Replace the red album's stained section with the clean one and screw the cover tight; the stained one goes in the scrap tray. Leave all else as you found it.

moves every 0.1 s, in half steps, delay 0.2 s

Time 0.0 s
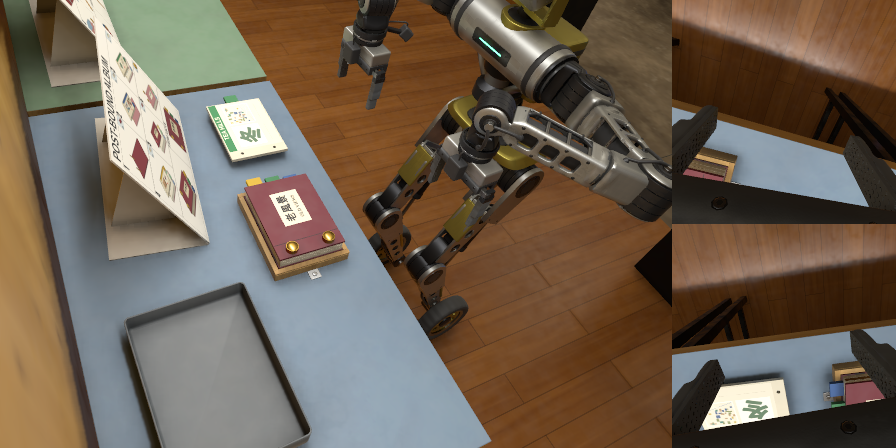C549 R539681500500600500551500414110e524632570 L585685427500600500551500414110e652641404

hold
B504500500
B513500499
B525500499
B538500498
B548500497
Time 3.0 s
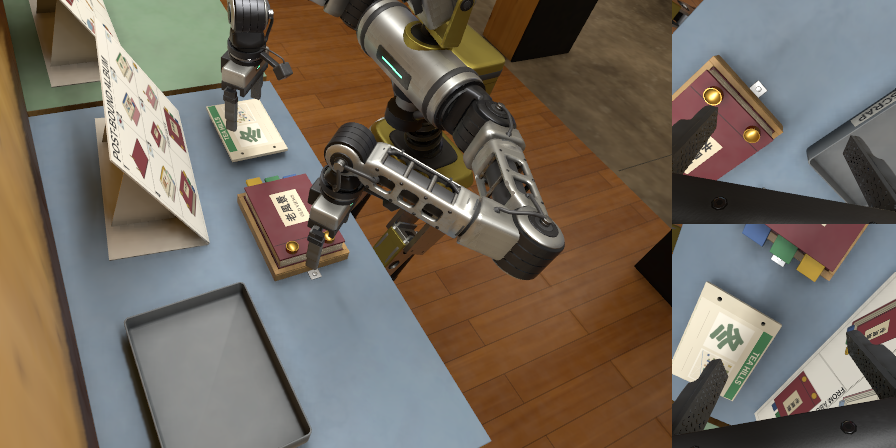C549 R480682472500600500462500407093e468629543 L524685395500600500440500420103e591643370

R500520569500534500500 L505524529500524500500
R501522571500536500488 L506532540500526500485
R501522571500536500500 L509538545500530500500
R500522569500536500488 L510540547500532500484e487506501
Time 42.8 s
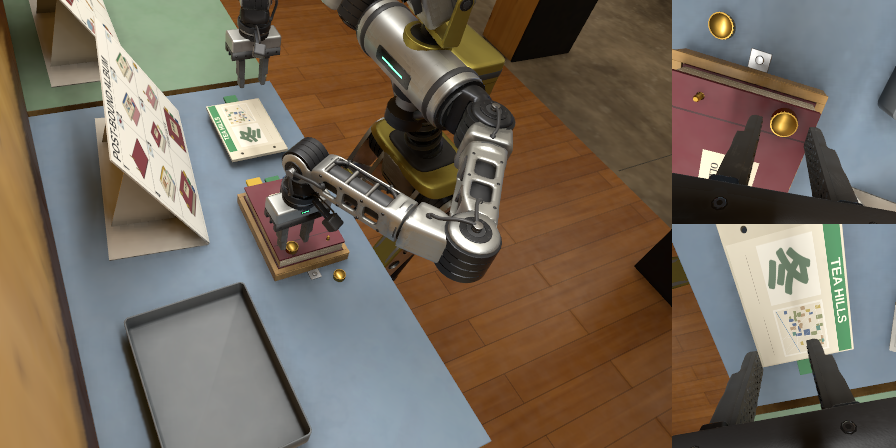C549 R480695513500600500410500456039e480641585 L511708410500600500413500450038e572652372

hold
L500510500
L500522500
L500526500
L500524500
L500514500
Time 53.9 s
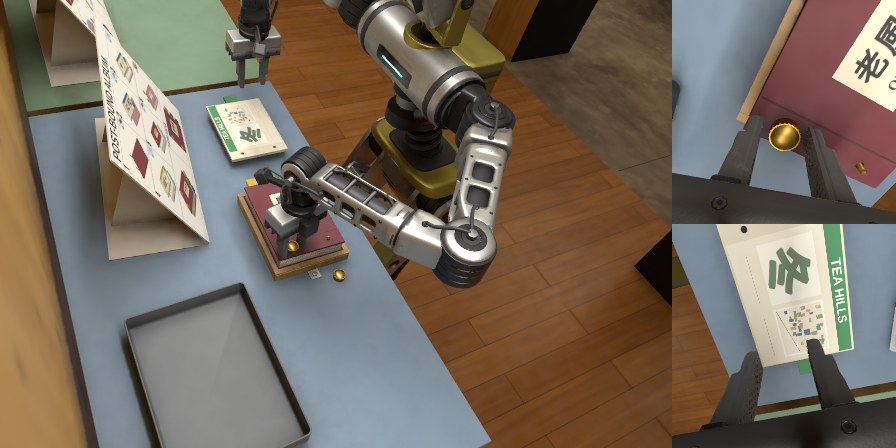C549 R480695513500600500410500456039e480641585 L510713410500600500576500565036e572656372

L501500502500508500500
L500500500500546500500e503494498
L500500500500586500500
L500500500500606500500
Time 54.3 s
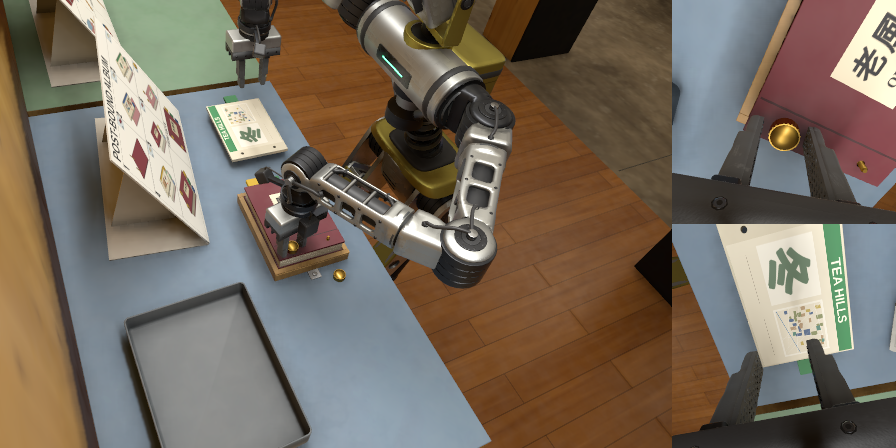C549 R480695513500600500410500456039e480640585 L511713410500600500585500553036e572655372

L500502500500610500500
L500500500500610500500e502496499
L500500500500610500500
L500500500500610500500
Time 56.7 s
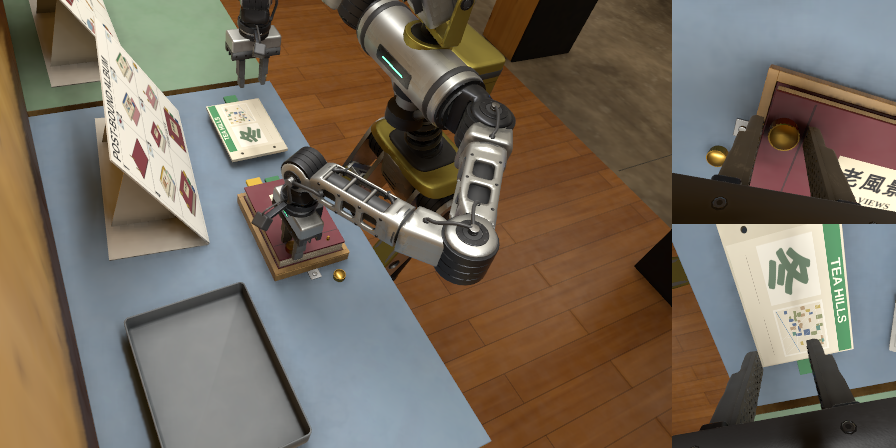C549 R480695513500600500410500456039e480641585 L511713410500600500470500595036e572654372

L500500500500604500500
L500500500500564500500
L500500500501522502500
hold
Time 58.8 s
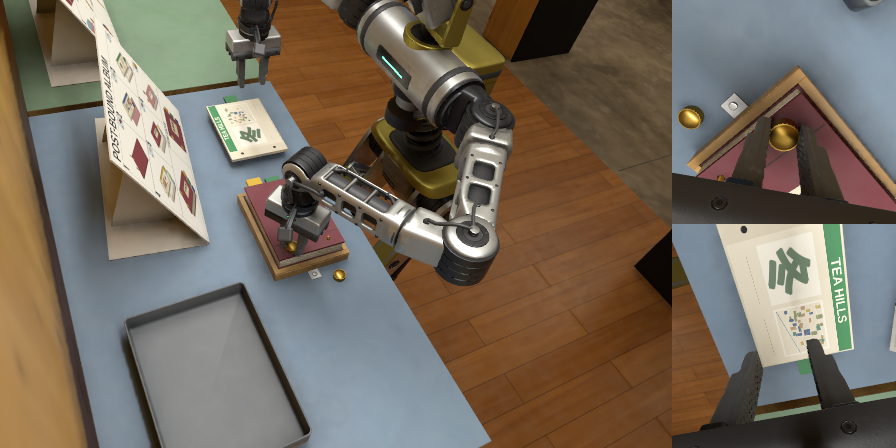C549 R480695513500600500410500456039e480641586 L511713410500600500402500518024e572653372

L500500500500390500500
L500500500500390500500e502500499
L500500500500390500500
L500500500500390500500
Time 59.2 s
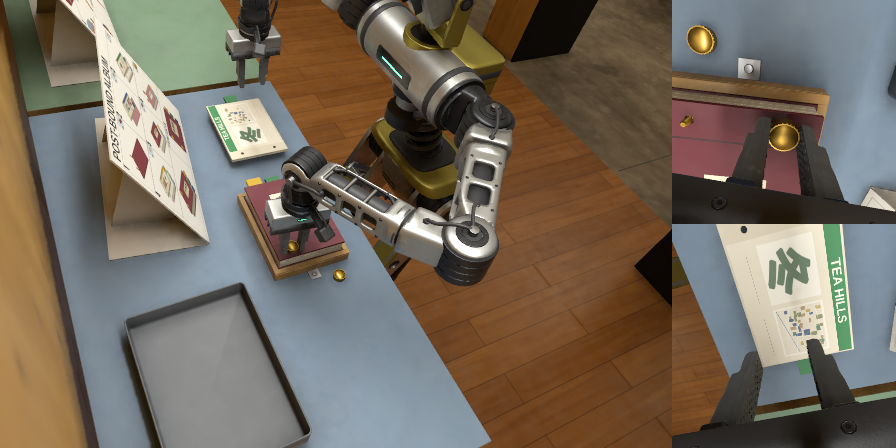C549 R480695513500600500410500456039e480641586 L511713410500600500415500448024e572654372

L500500500500390500500e502500499
L499500498500390500500
L499500498500390500500
L499500498500388500500e502500499
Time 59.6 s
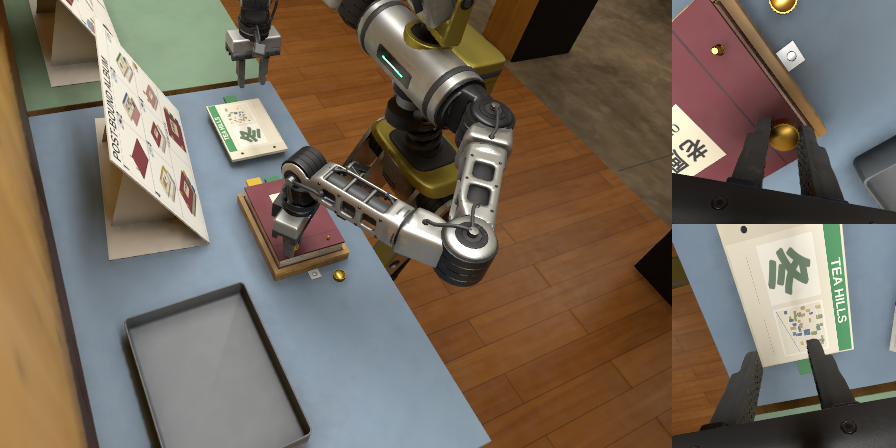C549 R480695513500600500410500456039e480640585 L511713410500600500481500402024e572654372

L499500498500388500500
L499500498500390500500
L499500498500390500500e502498499
L499500498500390500500
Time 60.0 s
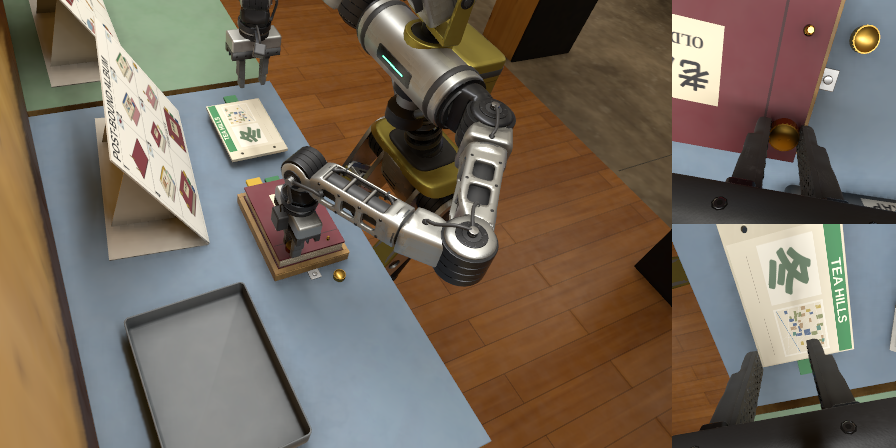C549 R480695513500600500410500456039e480640586 L511713410500600500568500426024e572655372

L499500498500390500500
L499500498498388501500
L499500498498388501500e502500499
L499500498500390500500
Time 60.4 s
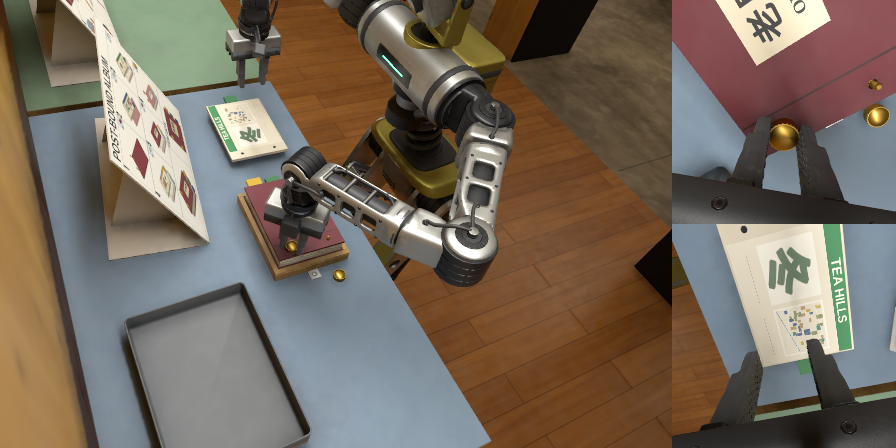C549 R480695513500600500410500456039e480640586 L511713410500600500599500490024e572655372

L499500498500398500500
L499500498500436500500e502498499
L499500498500476500500
hold
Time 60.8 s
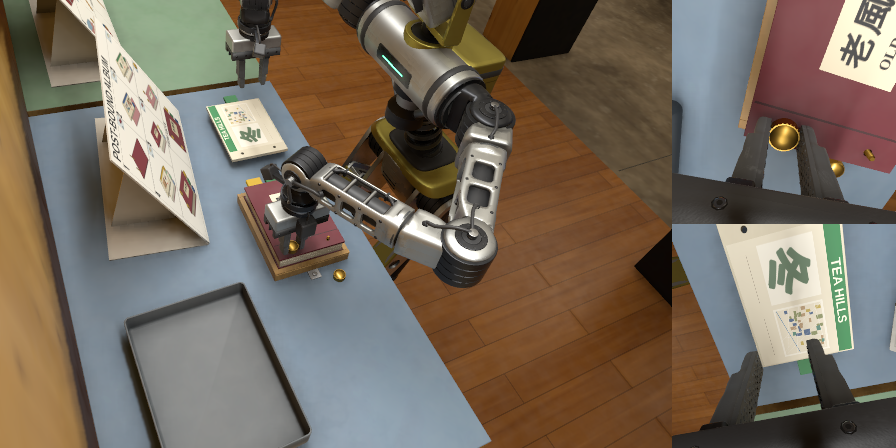C549 R480695513500600500410500456039e480640586 L511713410500600500577500564024e572655372

hold
L499500498500502500512
hold
L500500500
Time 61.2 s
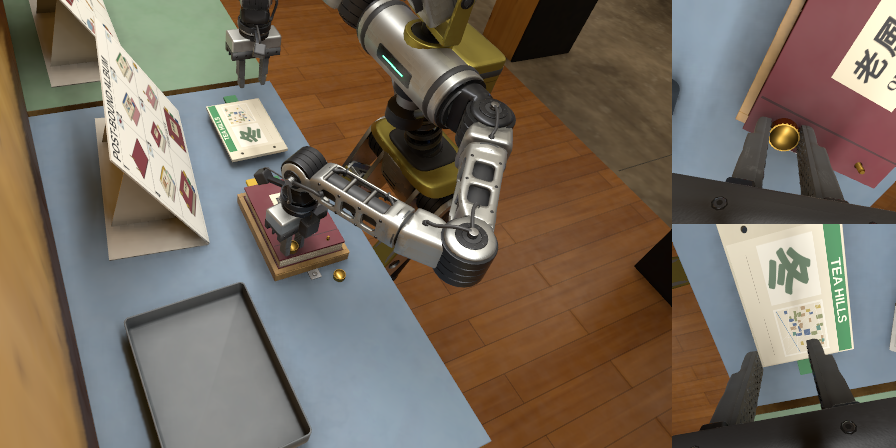C549 R480695513500600500410500456039e480640586 L510713410500600500576500565032e572655372

hold
L501500502500508500500
L500500500500546500500
L500500500500588500500
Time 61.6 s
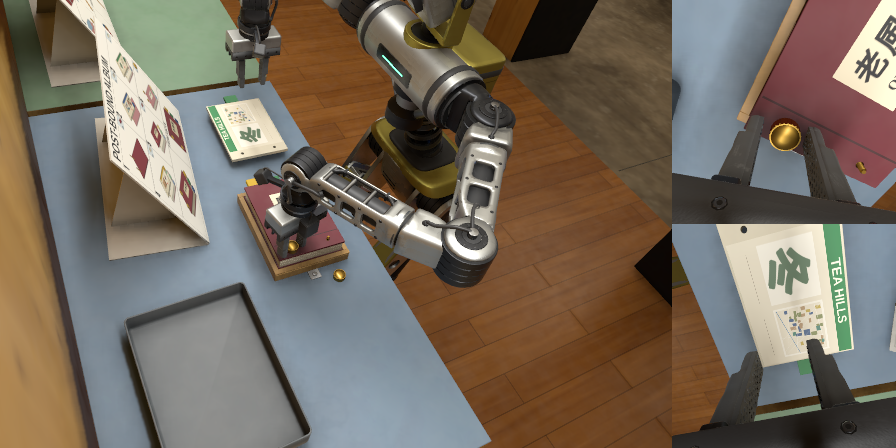C549 R480695513500600500410500456039e480640585 L510713410500600500576500565036e572655372

L500500500500606500500
L500500500500610500500e500496500
L500500500500610500500
L500500500500610500500
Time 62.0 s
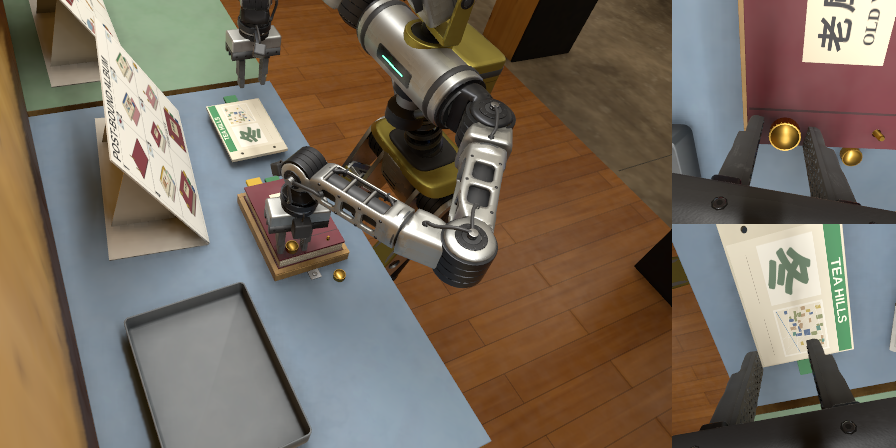C549 R480695513500600500410500456039e480640586 L511713410500600500600500496036e572655372

L500500500500610500500e499492498
L500500500500610500500
L500498500500610500500
L500498500500610500500
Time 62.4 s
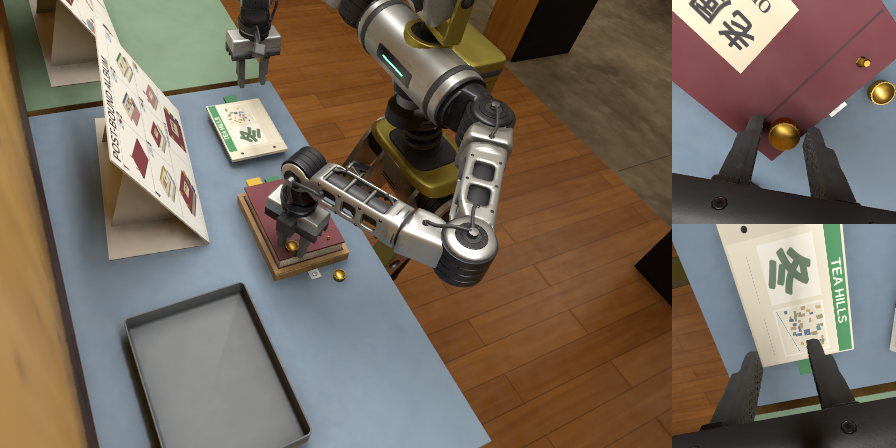C549 R480696513500600500410500456039e480642586 L510713410500600500572500430036e572654372

L500502500500610500500
L500502500500610500500e500494500
L500500500500610500500
L500500500500612500500
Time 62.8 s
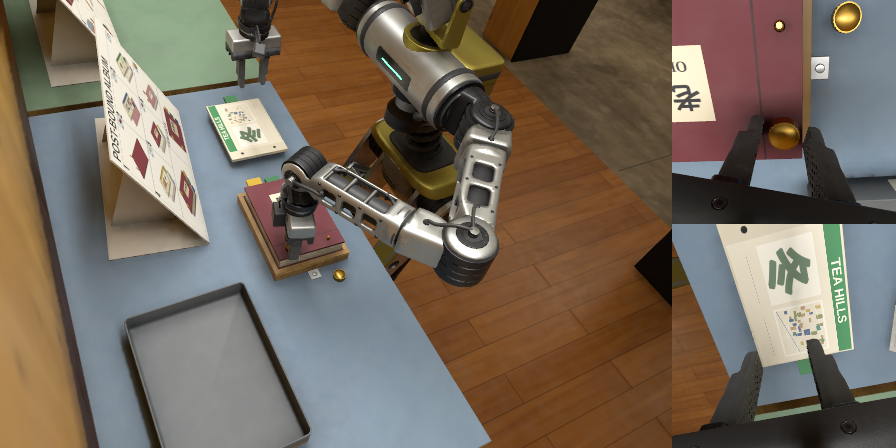C549 R480695513500600500410500456039e480641585 L510713410500600500497500400036e572654372

L500500500500612500500
L500500500500610500500
L500500500500610500500e499492498
L500500500498610501500
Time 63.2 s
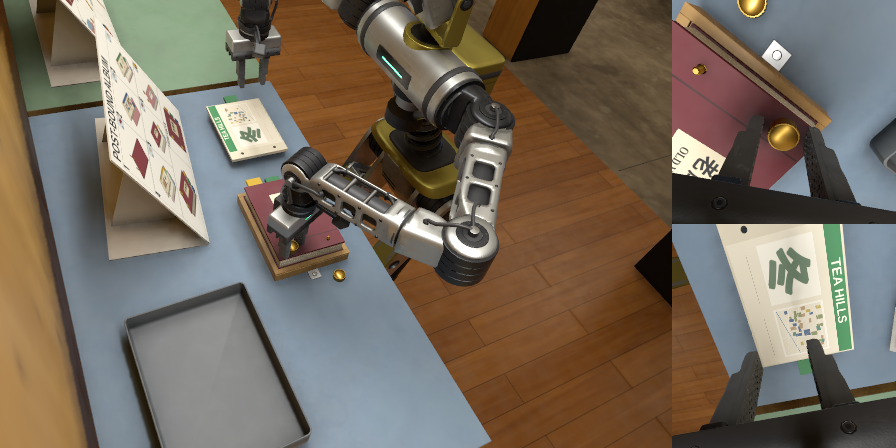C549 R480695513500600500410500456039e480641585 L510713410500600500424500435036e572654372

L500498500498610501500
L500500500500610500500
L500502500500610500500
L500500500500610500500e499492498
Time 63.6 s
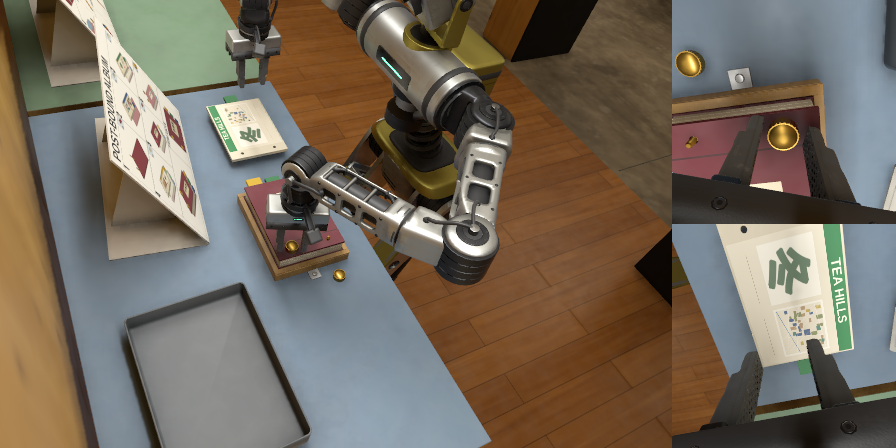C549 R480695513500600500410500456039e480641586 L511713410500600500401500513036e572654372

L500500500500610500500
L500500500500610500500
L500500500500610500500
L500500500500610500500
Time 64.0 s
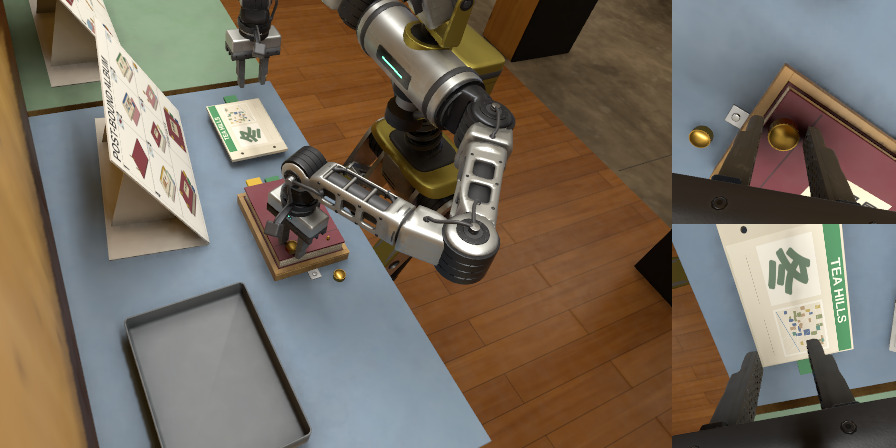C549 R480695513500600500410500456039e480641586 L511713410500600500442500582036e572653372

L500500500500610500500e499496498
L500500500500602500500
L500500500500564500500
L500500500500524500500
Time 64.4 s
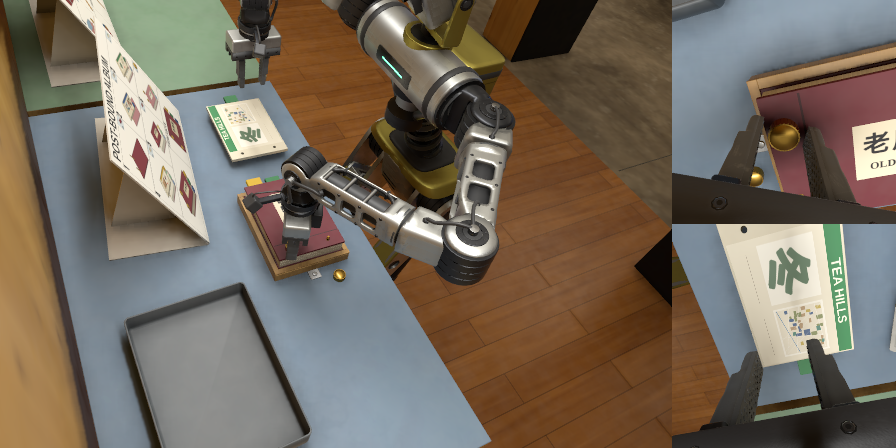C549 R480695513500600500410500456039e480641586 L510713410500600500520500598036e572653372

hold
hold
L500500500500498500480
hold
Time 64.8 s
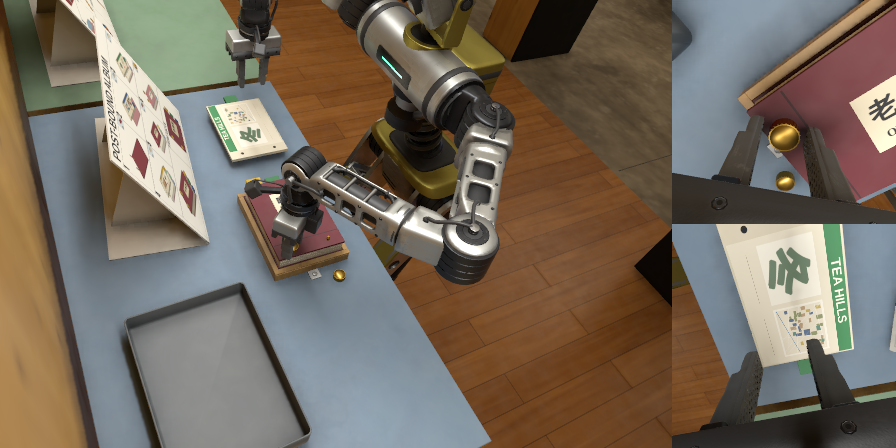C549 R480695513500600500410500456039e480641586 L510713410500600500539500592036e572653372

hold
hold
L500500500500492500500
L500500500500454500500
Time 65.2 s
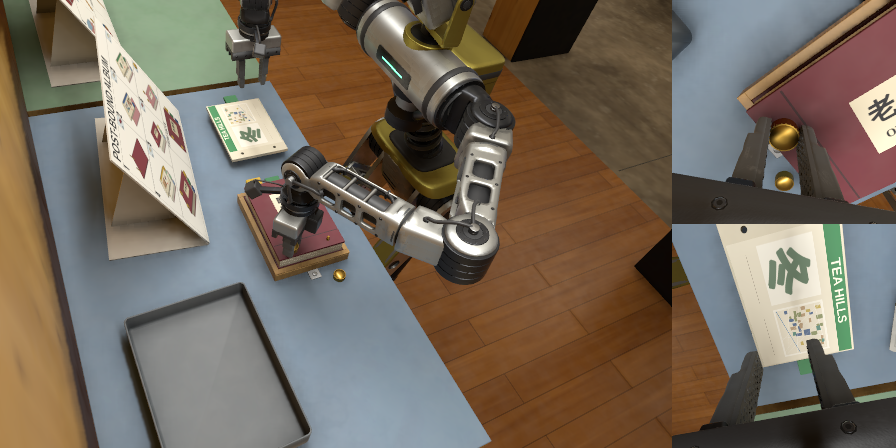C549 R480695513500600500410500456039e480641586 L511713410500600500539500592024e572653372

L500500500500414500500
L500500500500394500500e499496498
L500500500500390500500
L500500500500390500500
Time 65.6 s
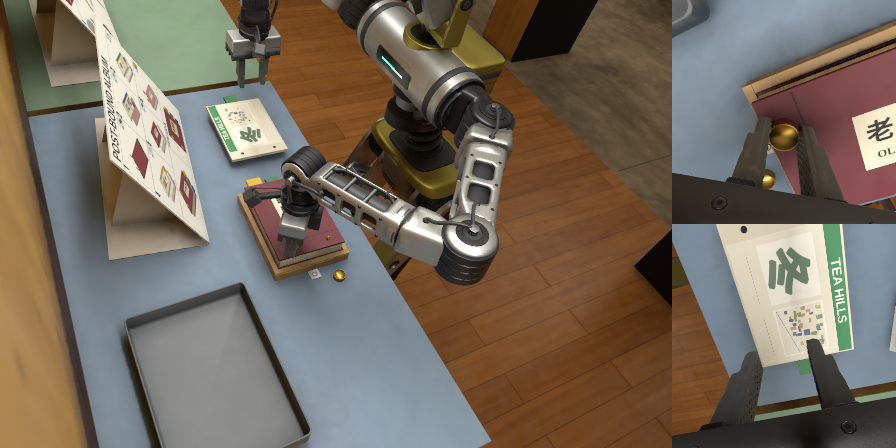C549 R480695513500600500410500456039e480641586 L511713410500600500496500600024e572653372

L500500500500390500500
L500500500500390500500e502500499
L500500500500390500500
L500500500500390500500
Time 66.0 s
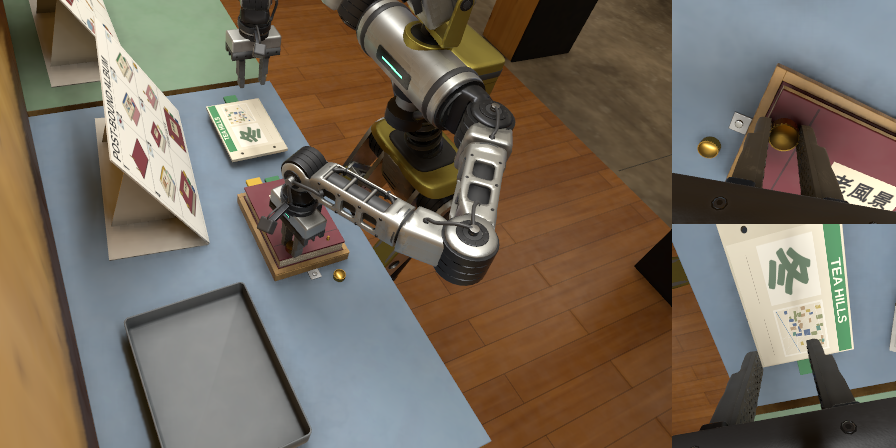C549 R480695513500600500410500456039e480641585 L511713410500600500417500556024e572653372

L500500500500388500500e502500499
L500500500500388500500
L500500500500390500500
L500500500500390500500e502500499
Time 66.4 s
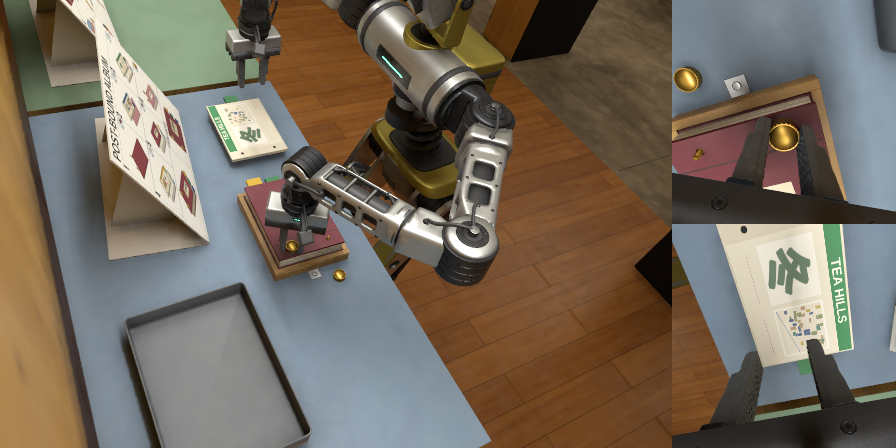C549 R480695513500600500410500456039e480641585 L511713410500600500401500486024e572654372

L500500500500390500500
L498500501500390500500
L498500501500390500500e497496499
L497500499500390500500
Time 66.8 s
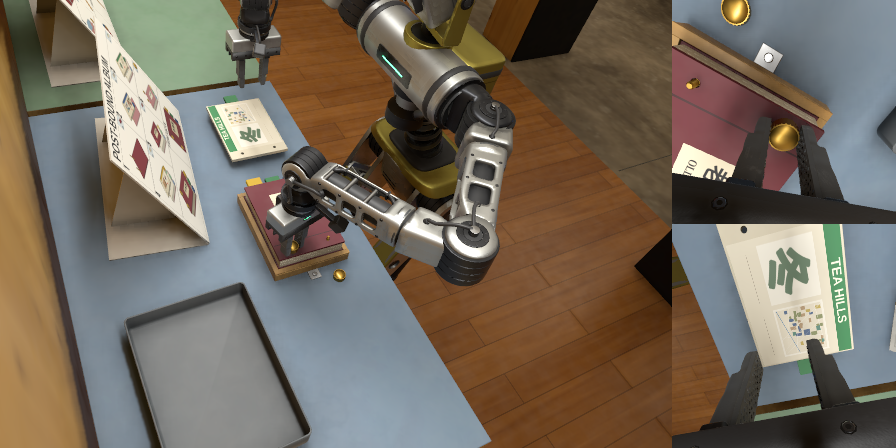C549 R480695513500600500410500456039e480641585 L511713410500600500443500418024e572654372

L499500498500390500500
L499500498500388500500
L499500498500388500500
L499500498500390500500e500496500
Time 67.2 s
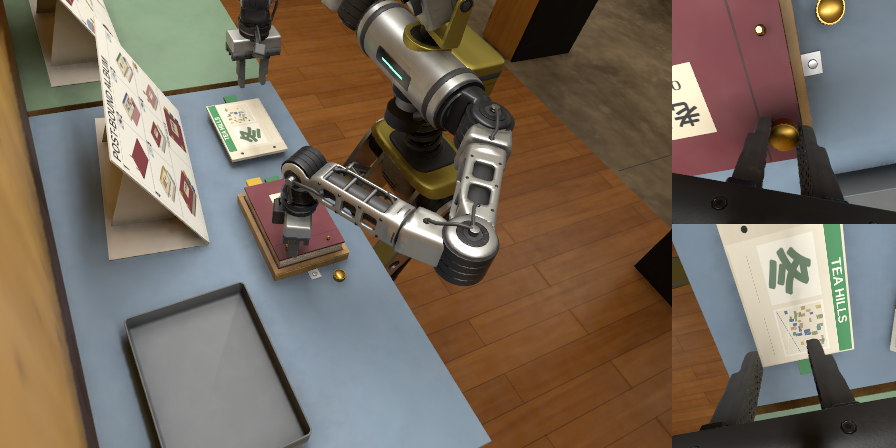C549 R480695513500600500410500456039e480641586 L511713410500600500532500405024e572654372

L499500498500390500500
L499500498500390500500
L499500498500390500500
L499500498500388500500e500498500
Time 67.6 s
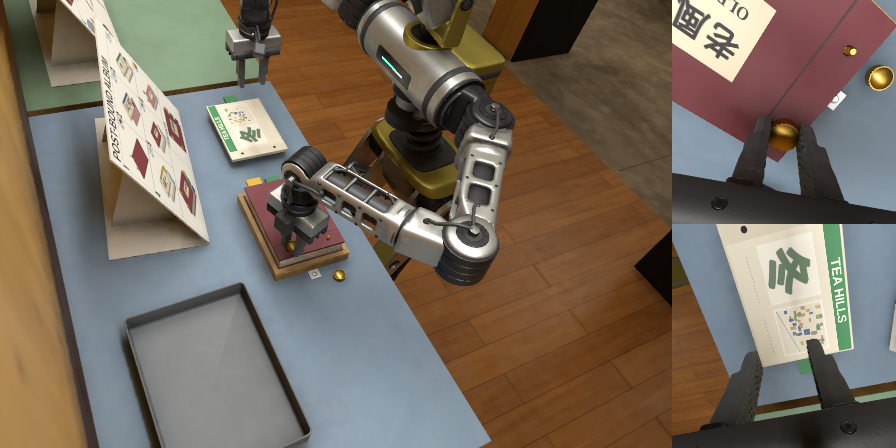C549 R480695513500600500410500456039e480641585 L511713410500600500587500451024e572654372

L499500498500388500500
L499500498500390500500
L499500498500398500500
L499500498500436500500
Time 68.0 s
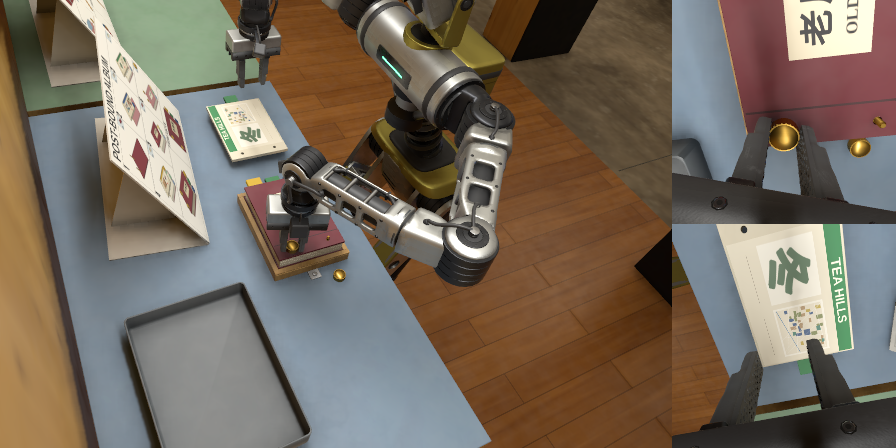C549 R480695513500600500410500456039e480641586 L511712410500600500591500541024e572655372

L499500498500476500500
hold
hold
L499500498500502500512
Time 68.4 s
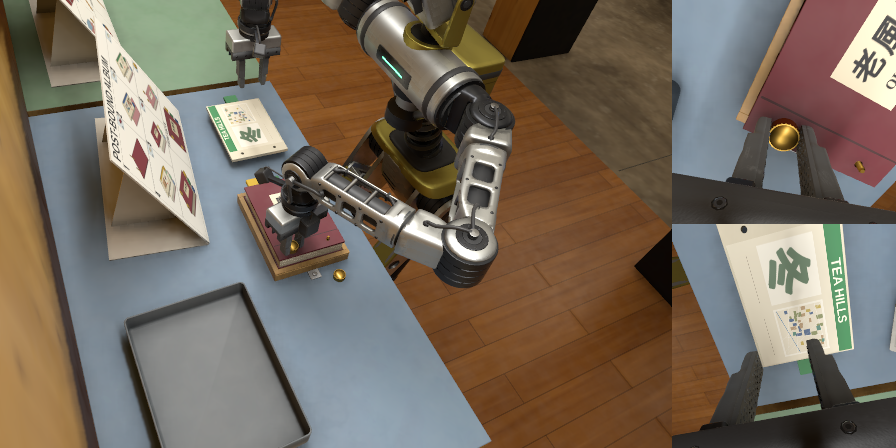C549 R480695513500600500410500456039e480641586 L511712410500600500576500565024e572655372

hold
hold
hold
L501500502500508500500
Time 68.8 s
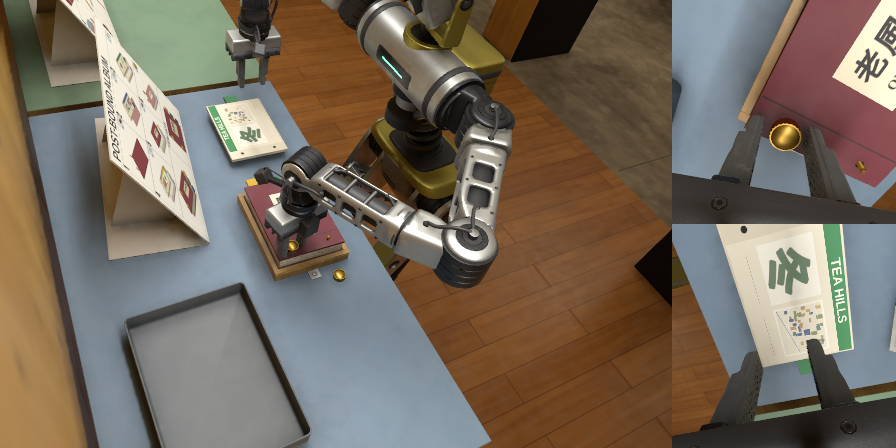C549 R480695513500600500410500456039e480641585 L510712410500600500576500565036e572655372

L501500502500546500500e500494500
L500500500500588500500
L500500500500606500500
L500502500500610500500
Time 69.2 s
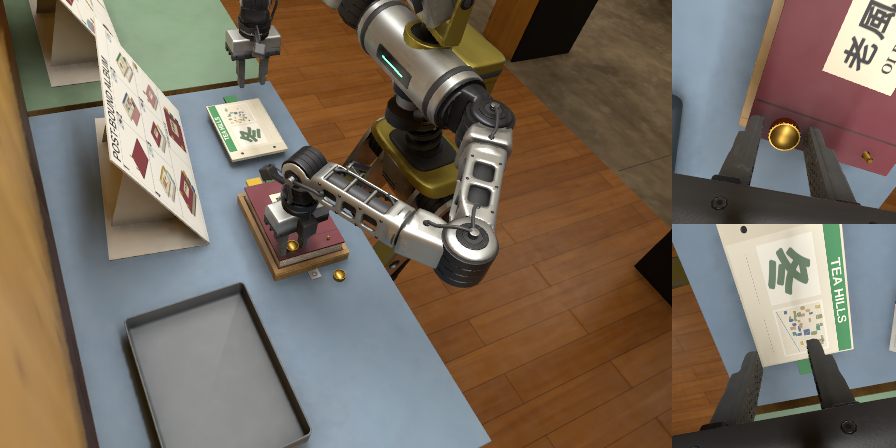C549 R480695513500600500410500456039e480640585 L510712410500600500596500526036e572654372

L500500500500612500500e497492499
L500500500500612500500
L500498500500610500500
L500498500500610500500
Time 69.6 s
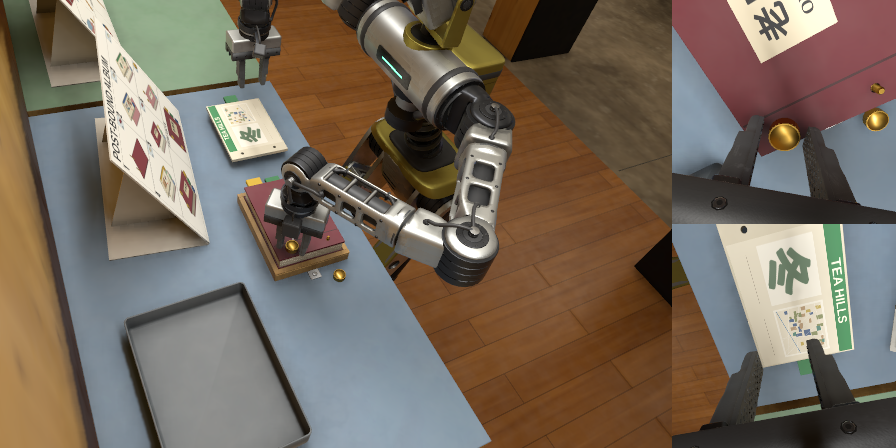C549 R480696513500600500410500456039e480642586 L510713410500600500589500455036e572654372

L500500500500610500500
L500500500500610500500e500494500
L500502500500612500500
L500502500498612501500
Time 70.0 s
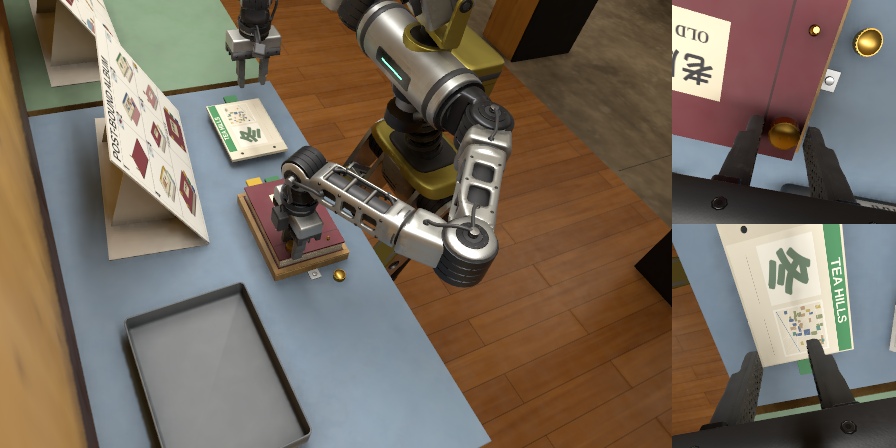C549 R480695513500600500410500456039e480641585 L510712410500600500527500404036e572654372

L500500500500610500500
L500498500500610500500e502496499
L500500500500610500500
L500500500500612500500
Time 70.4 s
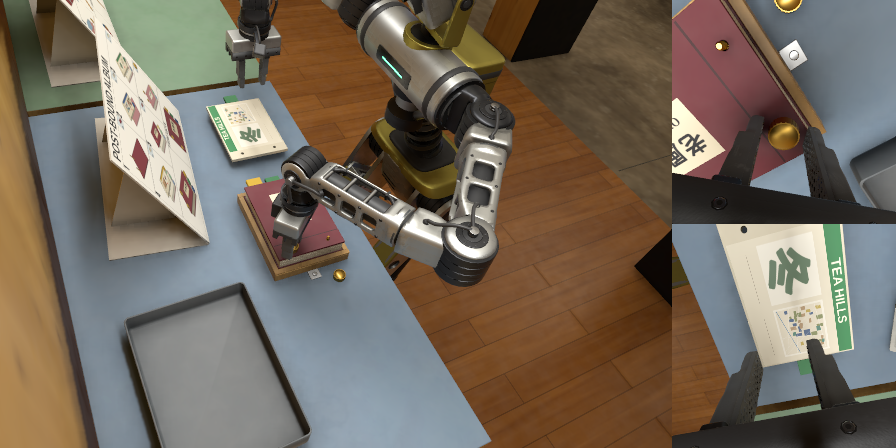C549 R480695513500600500410500456039e480641585 L510712410500600500438500421036e572654372

L500500500500612500500e499494498
L500500500500610500500
L500500500500610500500
L500500500500610500500
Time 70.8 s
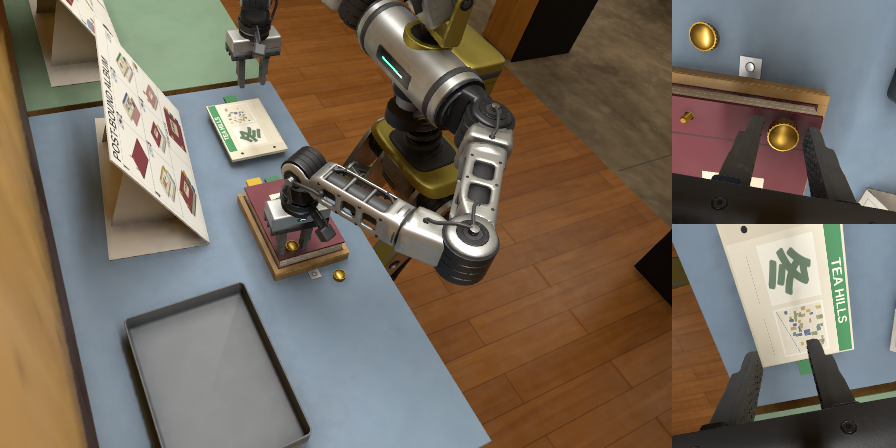C549 R480695513500600500410500456039e480641586 L510712410500600500401500483036e572653372

L500500500500610500500
L500500500500612500500e499492498
L500500500500612500500
L500500500501610502500
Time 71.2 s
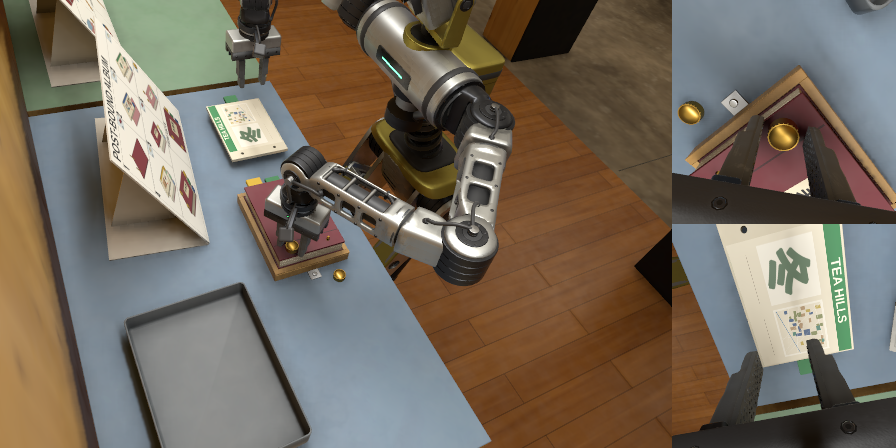C549 R480695513500600500410500456039e480641586 L511712410501600500428500570036e572653372

L500500500501610502500
L500500500500602500500
L500500500500564500500
L500500500500524500500
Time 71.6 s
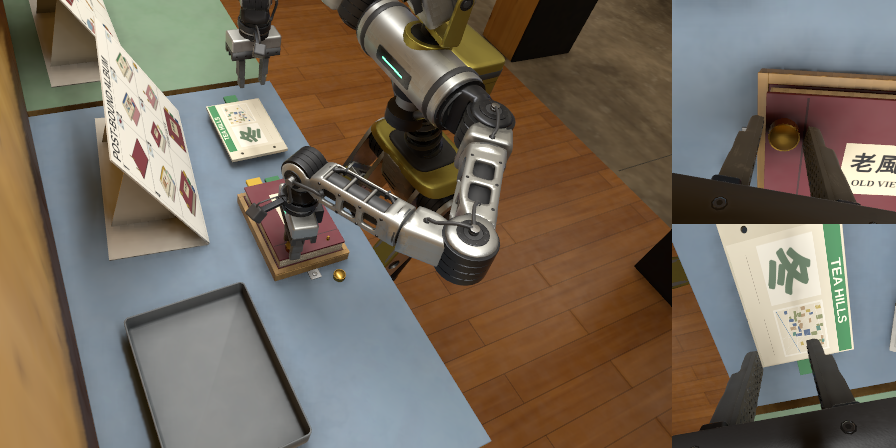C549 R480695513500600500410500456039e480641585 L511713410500600500490500600036e572653372

hold
hold
L500500500500500500480
hold
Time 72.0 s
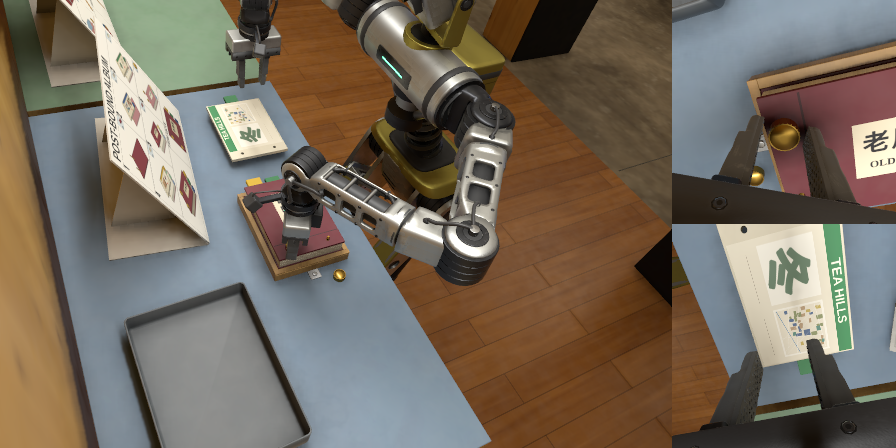C549 R480695513500600500410500456039e480641586 L511713410500600500501500600036e572654372

hold
hold
L500500500500492500500
L500500500500452500500e499492498
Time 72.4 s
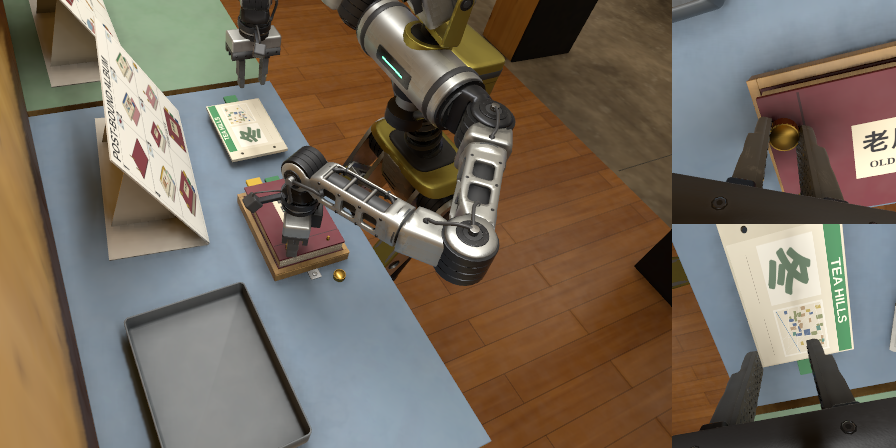C549 R480695513500600500410500456039e480641586 L511713410500600500501500600023e572654372

L500500500500412500500
L500500500500394500500
L500500500500390500500
L500500500500390500500
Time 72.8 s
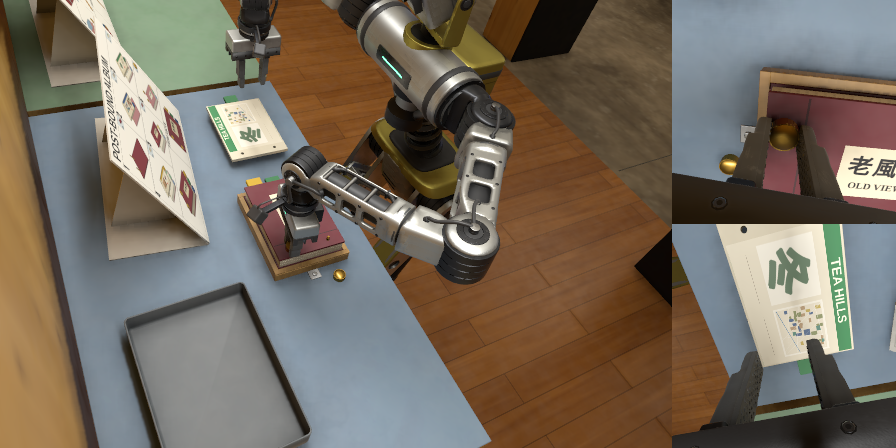C549 R480695513500600500410500456039e480641586 L511713410500600500449500586023e572653372

L500500500500390500500e499494498
L500500500500390500500
L500500500500390500500
L500500500500390500500
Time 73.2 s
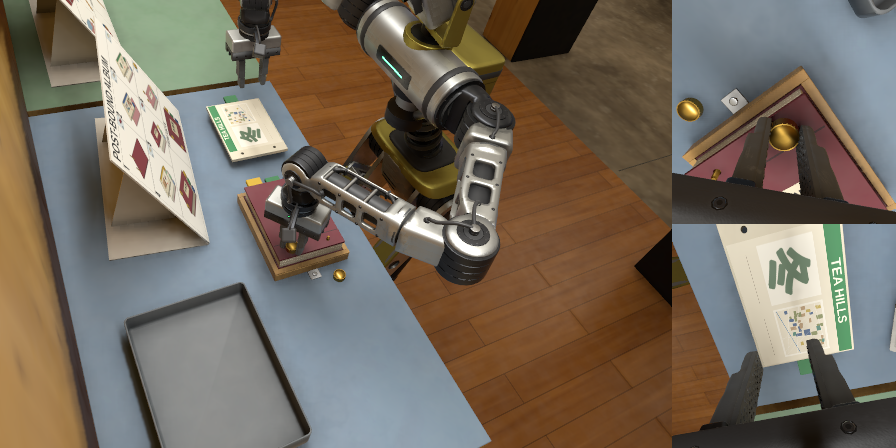C549 R480695513500600500410500456039e480641586 L511712410500600500402500520023e572653372

L500500500500388500500
L500500500500388500500e498500501
L500500500500390500500
L500500500500390500500
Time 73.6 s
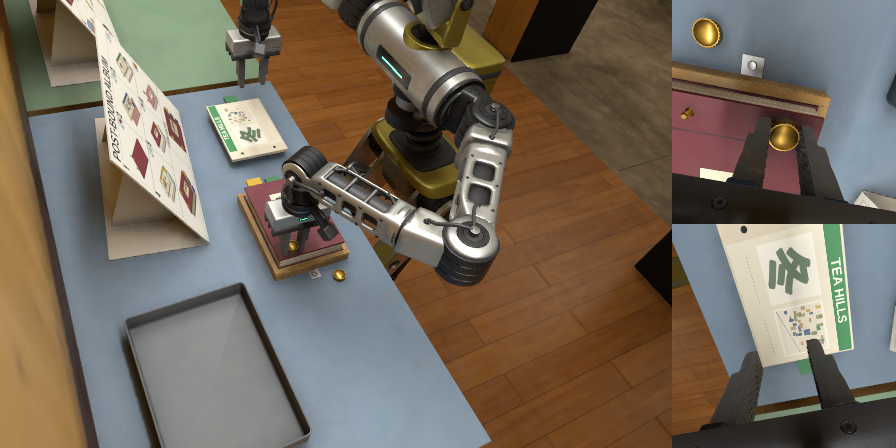C549 R480695513500600500410500456039e480641586 L511712410500600500419500441023e572654372

L500500500500390500500e497496499
L500500500500390500500
L500500500500390500500
L499500498500390500500
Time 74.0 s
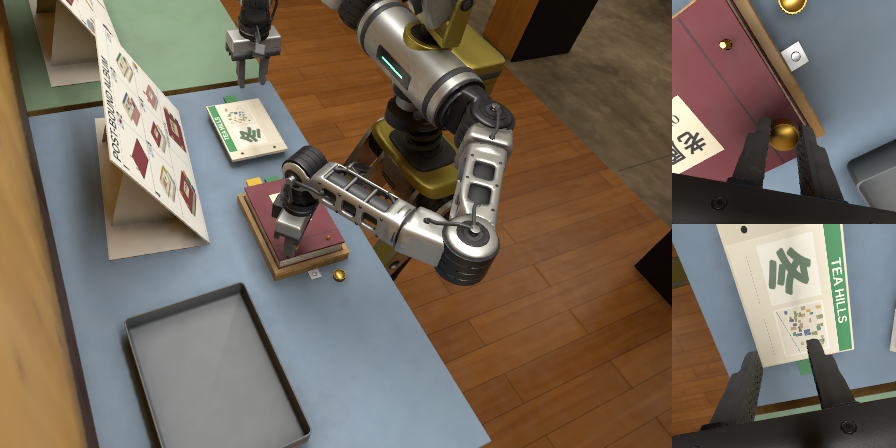C549 R480695513500600500410500456039e480641586 L511712410500600500499500400023e572653372

L499500498500390500500
L499500498500388500500e500496500
L499500498500388500500
L499500498500390500500
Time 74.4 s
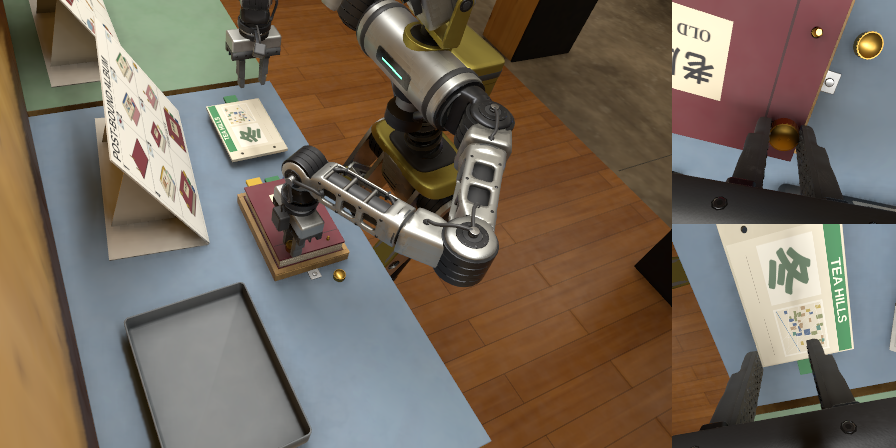C549 R480695513500600500410500456039e480641585 L511712410500600500566500425023e572654372

L499500498500390500500
L499500498500390500500e502500499
L500500500500390500500
L500500500500390500500
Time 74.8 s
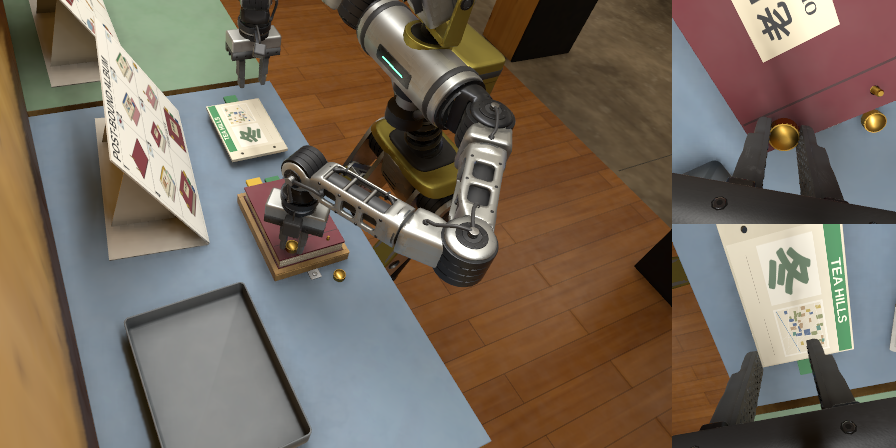C549 R480695513500600500410500456039e480641585 L511712410500600500600500498023e572654372

L500498500500396500500e502500499
L500490500500436500500
L500482500498478501500
L500486500
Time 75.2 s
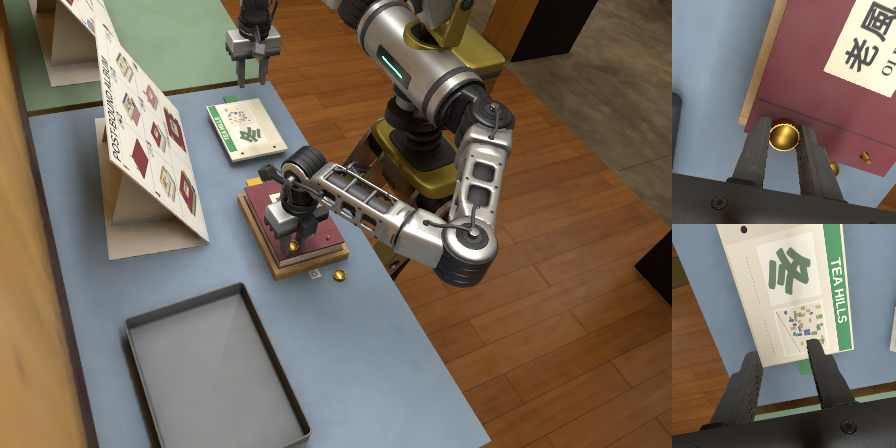C549 R480695513500600500410500456039e480641586 L511711410500600500578500563023e572654372

L500496500500500500500
hold
hold
L506496485
L514494467
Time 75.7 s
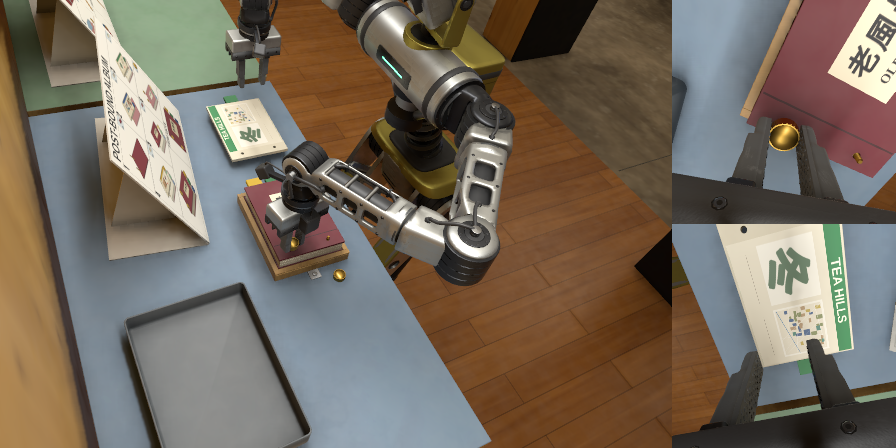C549 R480695513500600500410500456039e480641586 L510710410500600500577500563023e572654372

L523498443
L527508430
L519530448
L508550477
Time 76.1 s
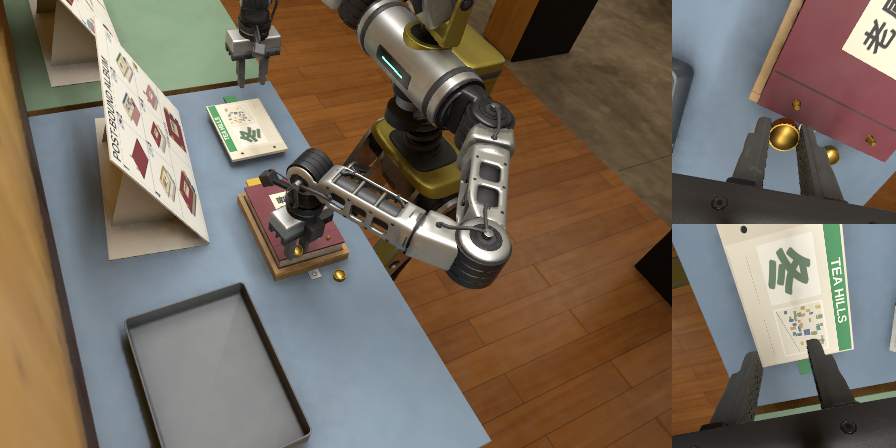C549 R480695513500600500410500456039e480641586 L514709401500600500578500563023e581654370

L502558495e498512501
L502558499
L500550500
L500540500
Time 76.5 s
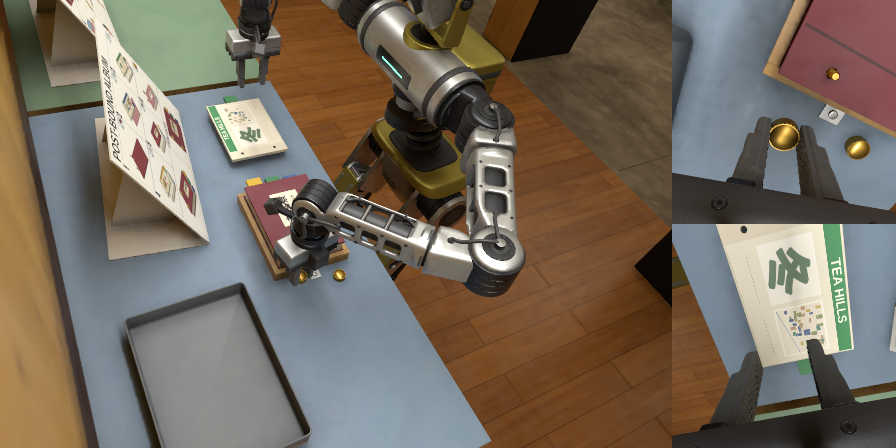C549 R480695513500600500410500456039e480641586 L516722396500600500578500563023e583657370

L500522500
L501508502500500500515
hold
hold
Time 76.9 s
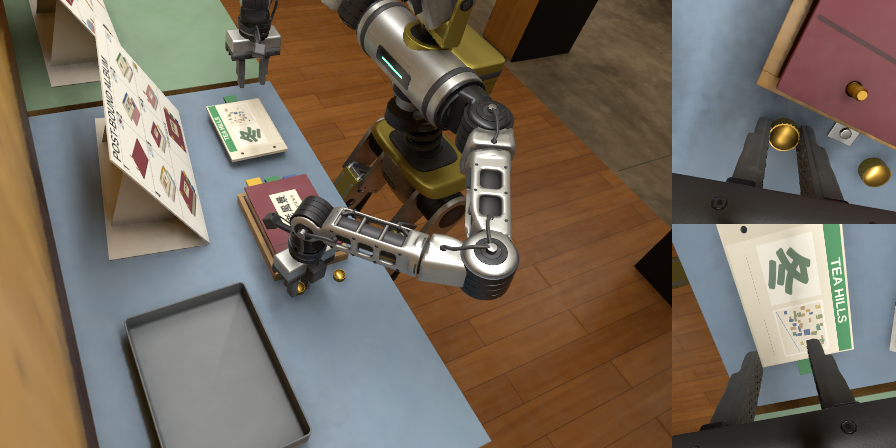C549 R480695513500600500410500456039e480641586 L516727396500600500578500563023e582659370

hold
L500496500
L500480500
L499462498
